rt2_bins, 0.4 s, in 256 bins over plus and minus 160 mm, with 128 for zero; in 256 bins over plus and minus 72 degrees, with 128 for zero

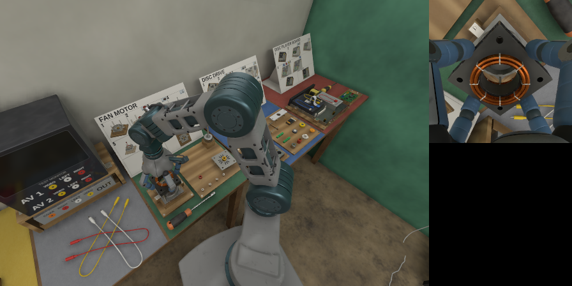R 438 175 928, 0 0 -100, -30 95 0, 84, tips 0 -53 157, 52 0 157, 0 50 157, -51 0 157. Base. Camera 14 135 1562, 62 -24 -75, -37 -93 0

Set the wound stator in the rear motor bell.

0 128 128 106 128 128 128 146 128 128 128 128 127 128 128 128 128 128 127 128 128 128 128
